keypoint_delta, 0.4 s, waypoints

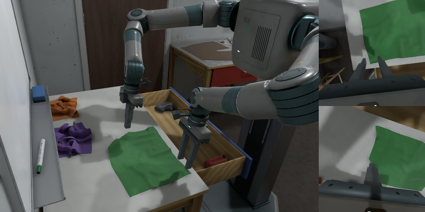R -112 629 923, -11 99 -7, 54 0 -84, 0. L 125 625 697, -15 99 -8, -43 0 90, 44. Base. Camera 1469, 2 49 87, 100 -5 0

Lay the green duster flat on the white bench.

R464497485507501509514501503 L493497496513501507513501507 B500500500
